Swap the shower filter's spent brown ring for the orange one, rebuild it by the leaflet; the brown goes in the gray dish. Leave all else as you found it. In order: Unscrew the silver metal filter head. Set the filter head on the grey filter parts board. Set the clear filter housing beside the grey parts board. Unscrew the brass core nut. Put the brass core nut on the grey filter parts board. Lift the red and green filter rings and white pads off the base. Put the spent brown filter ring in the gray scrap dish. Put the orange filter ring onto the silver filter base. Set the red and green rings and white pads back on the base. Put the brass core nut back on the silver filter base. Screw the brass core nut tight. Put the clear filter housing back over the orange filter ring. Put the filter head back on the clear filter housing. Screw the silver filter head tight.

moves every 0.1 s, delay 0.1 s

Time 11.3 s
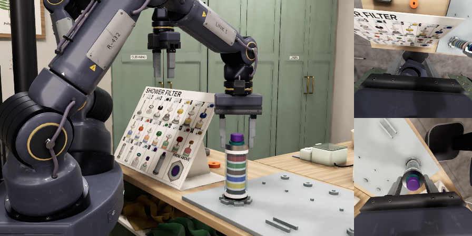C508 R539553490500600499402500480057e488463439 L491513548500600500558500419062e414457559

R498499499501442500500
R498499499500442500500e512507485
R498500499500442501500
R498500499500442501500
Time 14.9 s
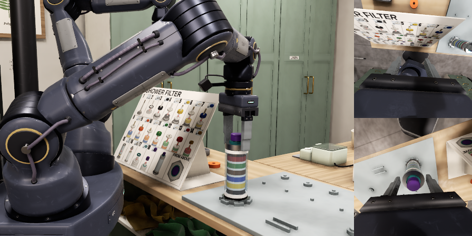C508 R539553490500600500481500598070e509484418 L491513548500600500558500419062e414458559

R499499499500560500500
R499499499499560500500
R499499499499559500500e492489507
R499499500500559499500
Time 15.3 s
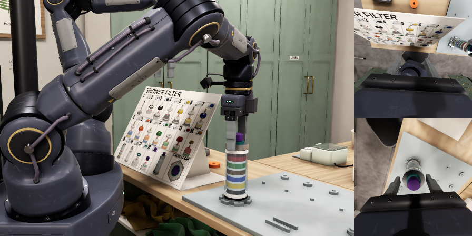C508 R539553490500600500563501578070e506479420 L491513548500600500558500419062e414458559

R499499499500559500500
R499499499500560500500
R499499499500559500500e492490507
R499499499500558500500
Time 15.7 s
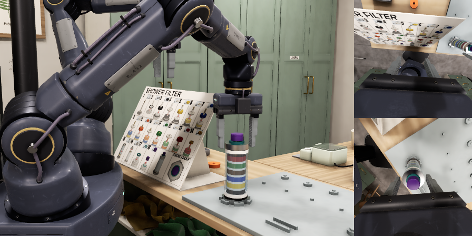C508 R539553490500600500600500501070e502474423 L491513548500600500558500419062e414458559

R499499499500559500500
R499499500500558500500
R499499499500558500500
R499499499500559500500e491492508
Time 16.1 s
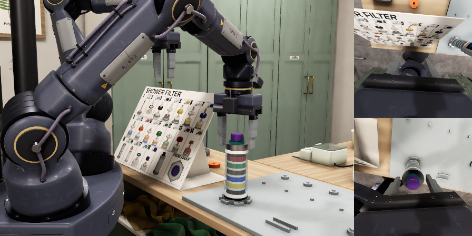C508 R539553490500600500566500425070e498469428 L491513548500600500558500419062e414457559

R498499499500559500500
R499500499500560500500
R499499499500559500500
R499499499500558500500
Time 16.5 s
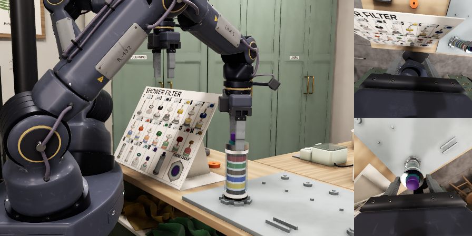C508 R539553490500600500484500401070e493466432 L491513548500600500558500419062e414457559

R499499499500559499500
R499499499500560499500e491495510
R499499499500559500500
R499500499500558500500
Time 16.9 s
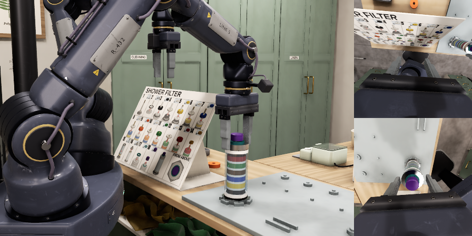C508 R539553490500600499414500449070e489464437 L491513548500600500558500419062e414458559

R499500499500558500500
R499499499500559500500
R499499499500560500500
R499499499500554500500e484496522
